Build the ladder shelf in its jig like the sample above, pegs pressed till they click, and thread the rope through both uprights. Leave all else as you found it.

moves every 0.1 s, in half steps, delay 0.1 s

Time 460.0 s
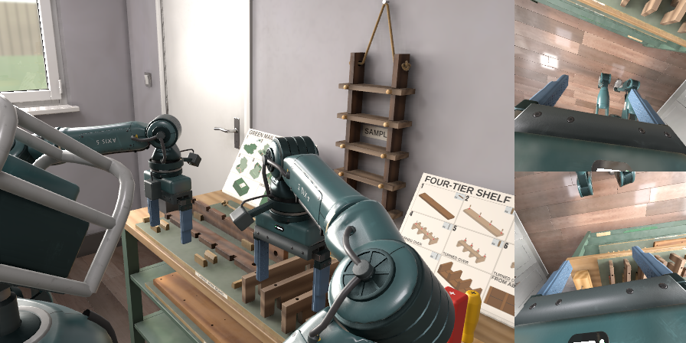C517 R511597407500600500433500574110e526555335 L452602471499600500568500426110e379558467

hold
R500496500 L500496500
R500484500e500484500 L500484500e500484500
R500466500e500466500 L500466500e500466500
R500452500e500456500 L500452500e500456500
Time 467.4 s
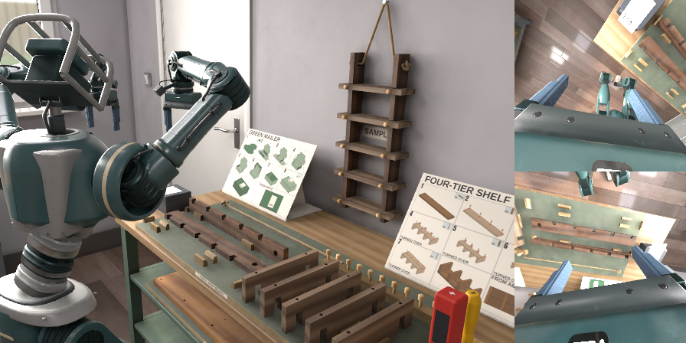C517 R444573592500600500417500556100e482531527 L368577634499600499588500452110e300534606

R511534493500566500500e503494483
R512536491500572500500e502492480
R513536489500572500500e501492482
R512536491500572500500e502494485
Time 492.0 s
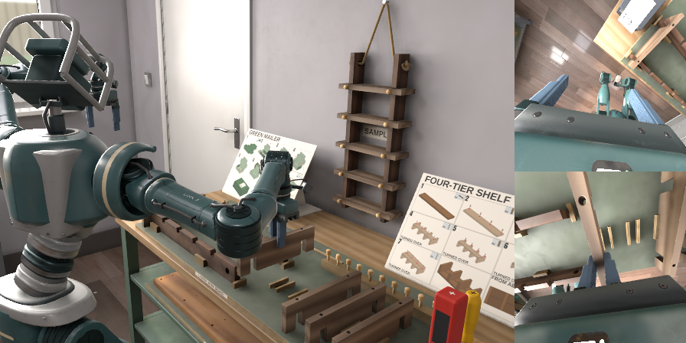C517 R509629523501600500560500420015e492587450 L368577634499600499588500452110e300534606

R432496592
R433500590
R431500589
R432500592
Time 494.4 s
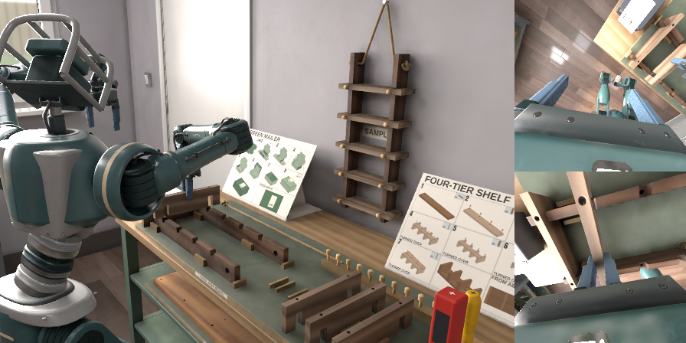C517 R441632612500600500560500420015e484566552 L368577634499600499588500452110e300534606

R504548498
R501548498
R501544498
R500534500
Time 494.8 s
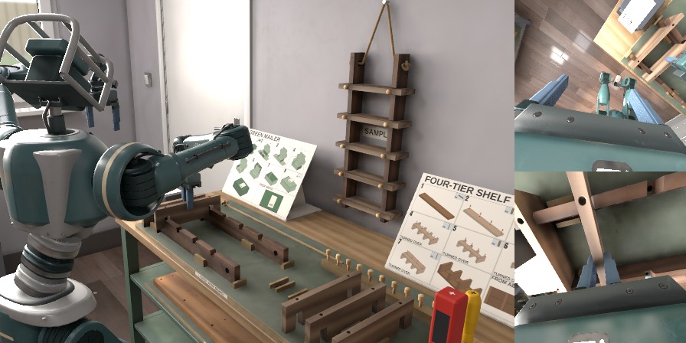C517 R442642612501600501560500420015e484570552 L368577634499600499588500452110e300534606

R500528500
R500524500
R501516498
hold
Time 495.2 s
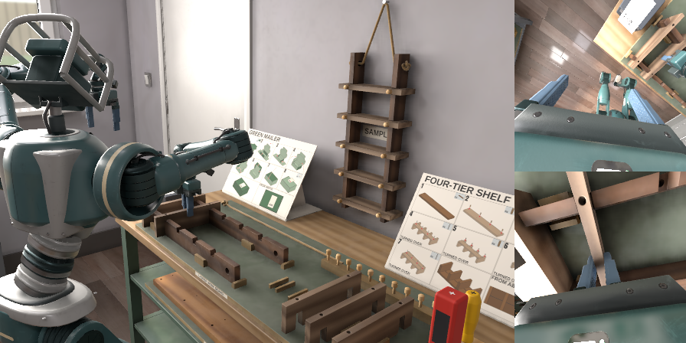C517 R441646612501600501560500420015e484573553 L368577633499600499588500452110e300534606

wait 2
R501502498498500499519
R501500498501500498500
R501498498
R500494500500500500500
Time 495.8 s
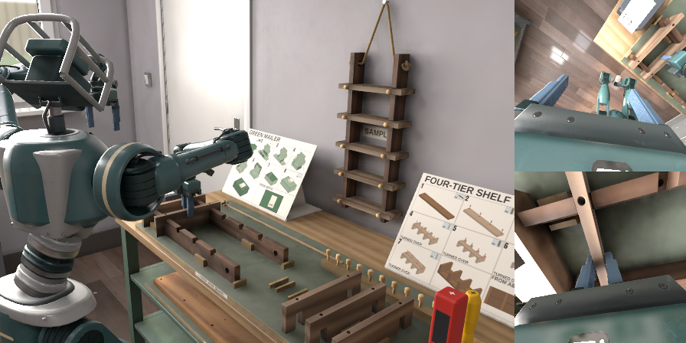C517 R442646612501600501560500420029e484572553 L368577634499600499588500452110e300534606

R500494500
R499490502
R500472500
R502454497
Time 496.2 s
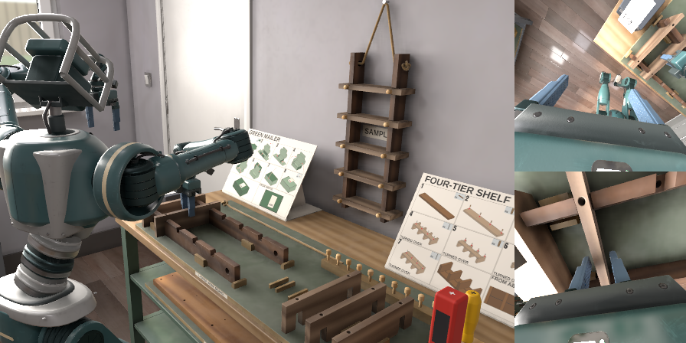C517 R442644612501600501560500420034e484571553 L368577634499600499588500452110e300534606

R512450484
R523458469
R537476452
R547492435
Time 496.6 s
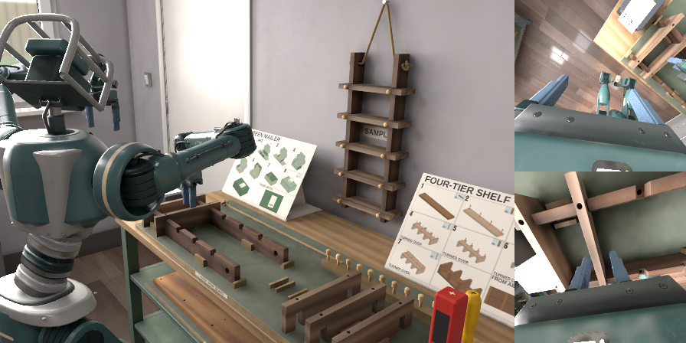C517 R445635607501600501560500420034e490567546 L368577634499600499588500452110e300534606

R557500422e553494422
R564502415e554496409
R566502411e549500401
R566502411e542504397
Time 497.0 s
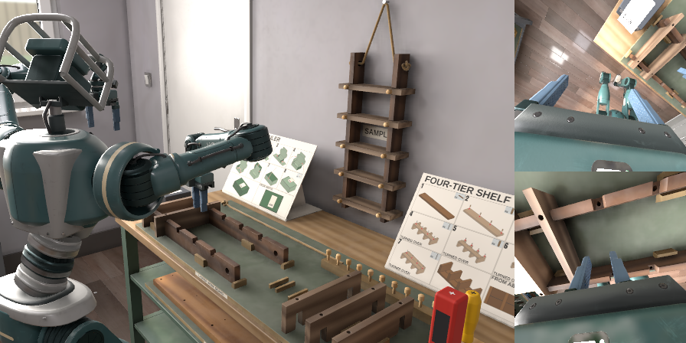C517 R458635591501600502560501420034e501566527 L368577634499600499588500452110e299534606

R565500413e533510396
R565500413e526514392
R563502412e520516384
R565502413e509520387
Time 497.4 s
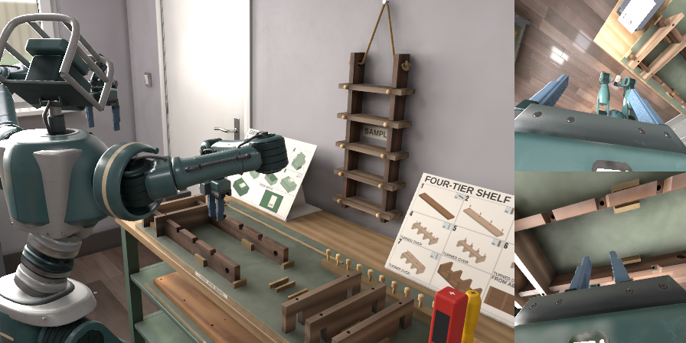C517 R472635572501600501560500420034e507569503 L368577634499600499588500452110e300534606

R565500413
R565500413
R566502411
R566502411
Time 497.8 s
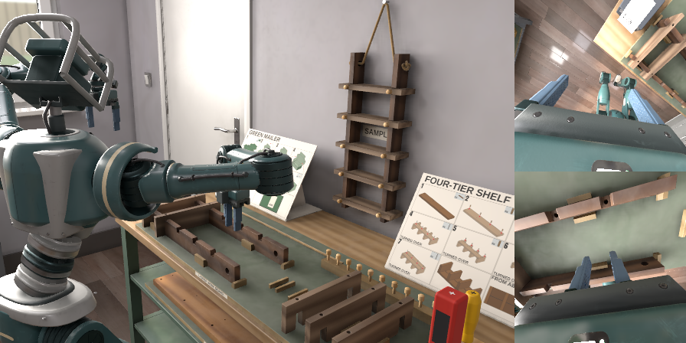C517 R486635554501600502560500420034e506575478 L368577634499600499588500452110e300534606

R565500413
R565500413
R567500414
R567502414e452536428
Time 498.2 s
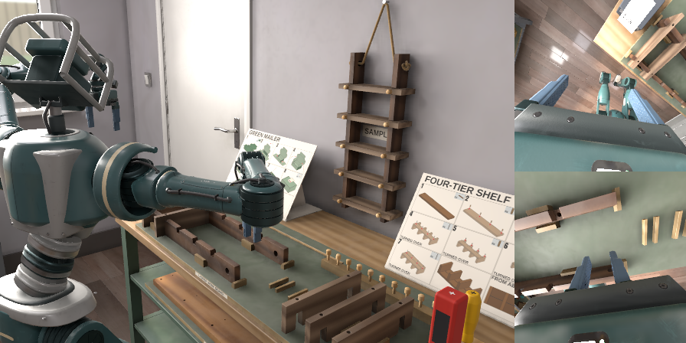C517 R500635535501600501560500420034e497584457 L368577634499600499588500452110e300534606

R565502413e452538439
R565500413e453534447
R566500411e457526459
R565502413e460522462
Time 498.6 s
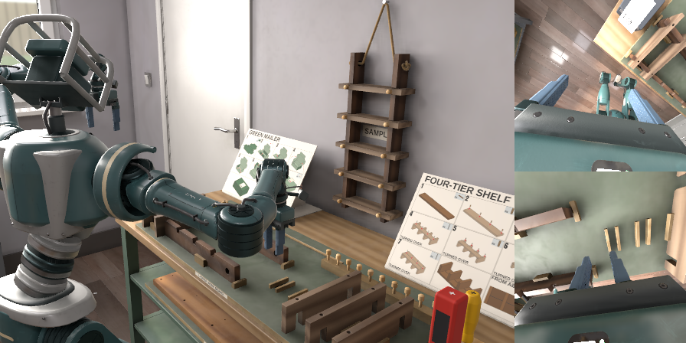C517 R514635516501600501560500420034e487591445 L368577634499600499588500452110e300534606

R565502413e466516471
R567500414e472510477
R568502412e480506483
R563504416e486506489
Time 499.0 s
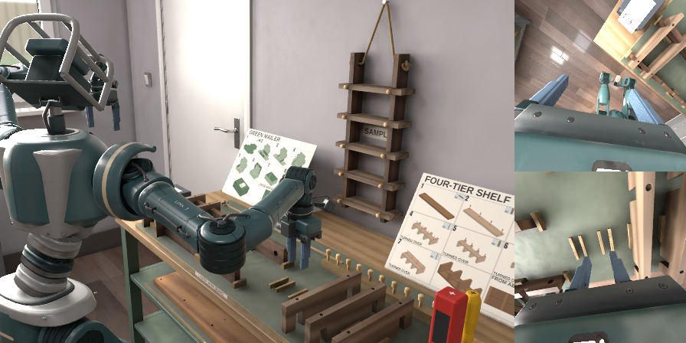C517 R528636498501600501560500420034e481593439 L368577634499600499588500452110e300534606

R551504433
R538504451498500499500
R520504474
R507500492
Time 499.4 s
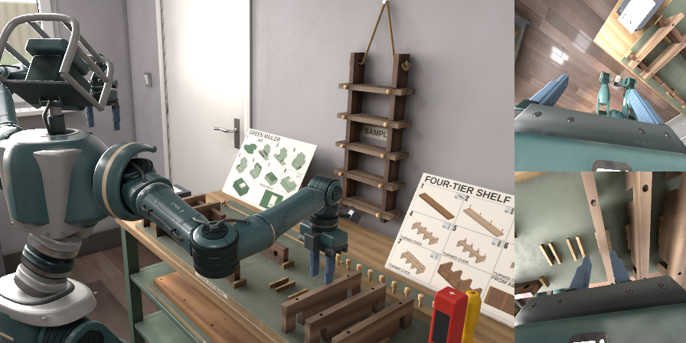C517 R538637484501600501560500420034e480593438 L368577634499600499588500452110e300534606

hold
hold
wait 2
R499502502
hold
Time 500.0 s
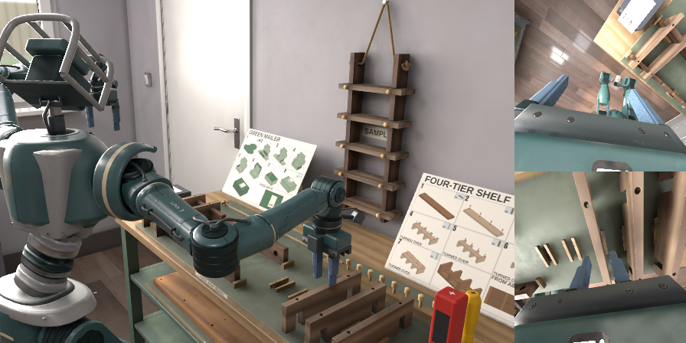C517 R538637484501600500560500420034e480593438 L368577634499600499588500452110e300534606

hold
hold
R500518500499498502491
R498538499
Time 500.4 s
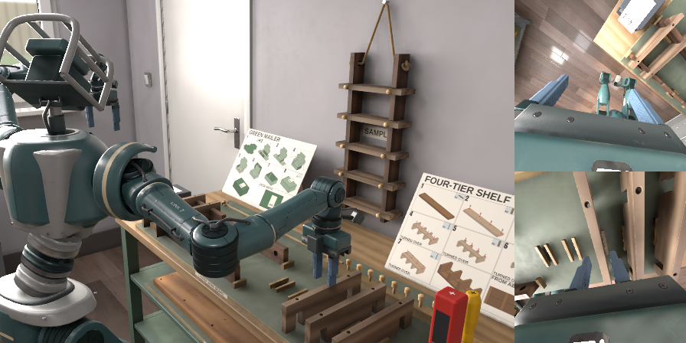C517 R538638484501600500560500420033e480593438 L368577634499600499588500452110e300534606

R498546499e495506497
R498540499e497512501
R500524500e498504499
hold
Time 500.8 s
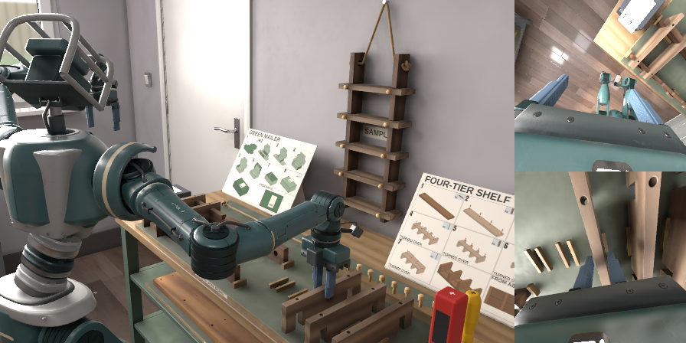C517 R538646484500600500561500421025e479594438 L368577634499600499588500452110e300534606

hold
R499500502500500500483
hold
R500500500
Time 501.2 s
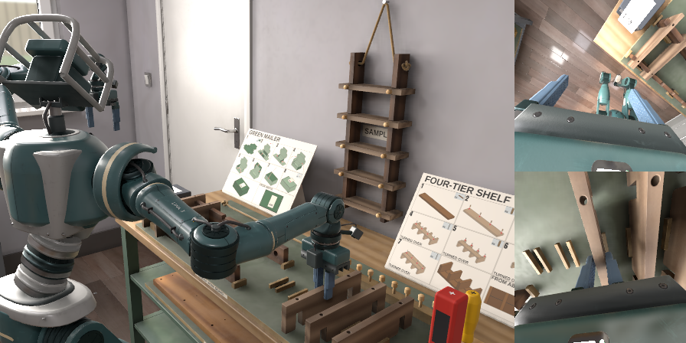C517 R538646484500600500561500420016e479594438 L368577634499600499588500452110e300534606

hold
hold
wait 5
R501474498
R500448500
